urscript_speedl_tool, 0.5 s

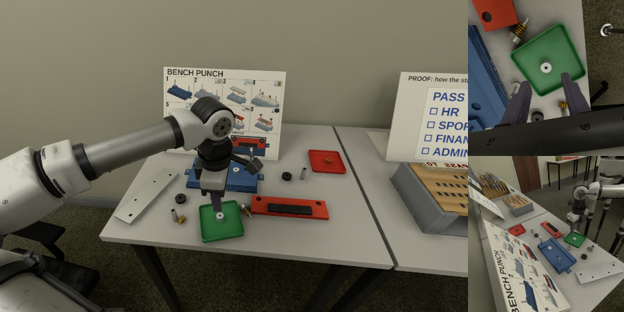R -37 424 343, 1 100 0, -11 0 -99, 42. Base. Head 5 40. Camera 515, 0 64 77, 100 0 0

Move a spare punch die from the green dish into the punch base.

speedl(in_tool([-0.004, -0.002, 0.123, 0.00, -0.02, -0.02]), a=5)
rq_move(172)
set_base([0.000, 0.000, 0.000])
set_head([0.00, 0.00])
